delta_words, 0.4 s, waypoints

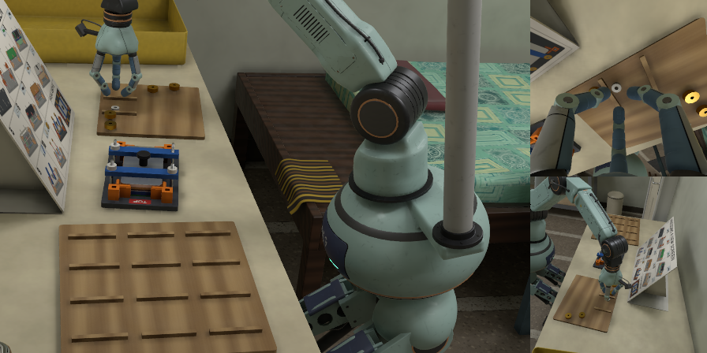R -248 776 1793, 0 100 0, 79 0 61, 27, tips 0 -22 147, 19 11 147, -18 11 146. Base. Camera 837, 5 47 88, 99 -11 0

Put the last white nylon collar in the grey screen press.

R down 3 away 4 cw 1 open 1t500500500i500500500m500500500
